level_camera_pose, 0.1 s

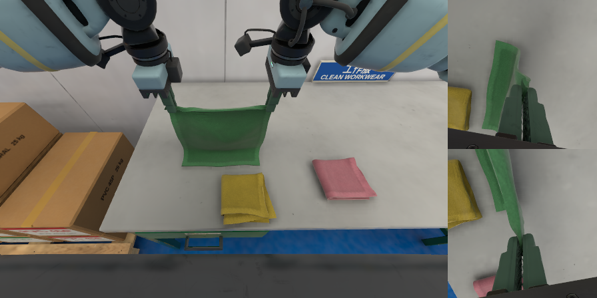R 118 237 326, 0 99 13, 0 -13 99, 4. L -132 236 321, 0 99 14, -1 -14 99, 4. Base. Head 0 52. Camera 1265, 0 79 61, 100 0 0
R530559331500599513500487599004 L467559330500599514499486599004 B500500500 E500500

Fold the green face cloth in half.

R530563335500599513500487599004 L467562334500599513499487599003
